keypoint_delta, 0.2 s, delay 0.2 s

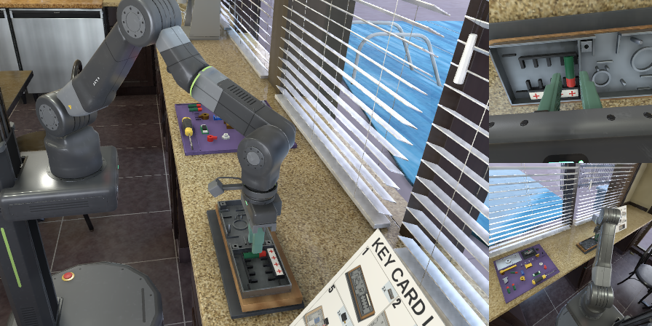R 52 597 680, 0 100 0, -22 0 98, 23. Base. Camera 1544, 3 51 86, 100 -5 0

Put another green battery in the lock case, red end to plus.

R479495586500499500500499500 B500500500
